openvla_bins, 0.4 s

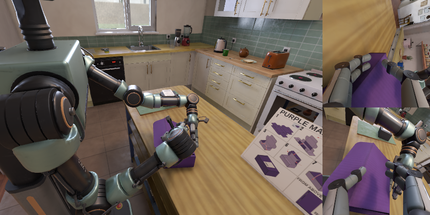R 56 105 708, -2 -2 100, 88 -48 1, 43, tips 0 -32 146, 12 29 147, -12 28 147. L 161 175 757, -2 90 -45, -25 -44 -86, 24, tips 0 21 146, 12 -20 147, -12 -21 147. Base. Camera 1473, 3 -85 -52

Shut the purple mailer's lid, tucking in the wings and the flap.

145 109 118 128 128 128 52 128 129 128 128 128 128 128 128 128 128 128 128 128 128 128 45 128 128 128 128 128 128 128 129 127 128 128 128
